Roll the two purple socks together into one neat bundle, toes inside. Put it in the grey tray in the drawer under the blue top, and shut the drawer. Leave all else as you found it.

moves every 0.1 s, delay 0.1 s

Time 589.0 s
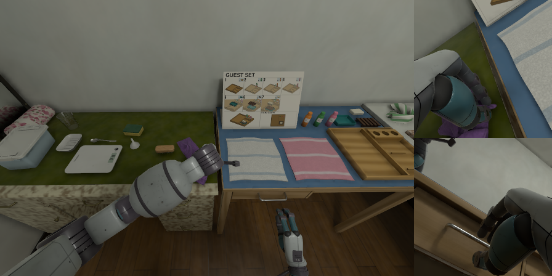C546 R577683312499523597499403523026t521535653i530581654m505581654e632623188 L503661362500600504507504400000t522454654i530433655m506437655e406633277 E500546

Lt500493499i500506499
Lt500490497i500507498m500504498
Lt502477492i499515494m501508496
Lt504466486i498522490m501512494
Lt504463484i498524489m502512494
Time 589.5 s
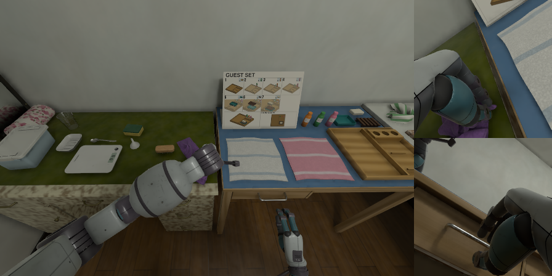C546 R577683312499523597499403523026t521535653i530581654m505581654e632623188 L503661362500600504507504400000t522453654i531435655m506439655e406633277 E500546

hold
Lm501511494
hold
Lm500512493
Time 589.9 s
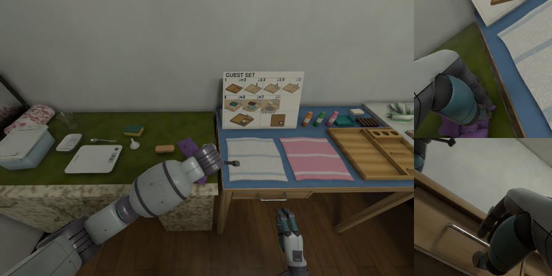C546 R577683312499523597499403523026t521535653i530581654m505581654e632623188 L503661362500600504507504400000t521452654i530435655m505439655e406633277 E500546

Lm503510494
hold
hold
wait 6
L497492498500507500500
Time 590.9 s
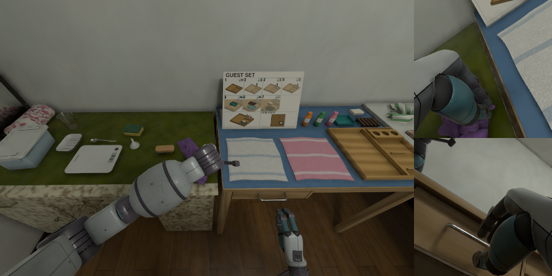C546 R577683312499523597499403523026t521535653i530581654m505581654e632623188 L503661362500600504507504400000t521452654i530435655m507440655e406633277 E500546

L493485497500515500500
L490483497500520500500
L490487496499520500500
L490492494499520500500e468481500
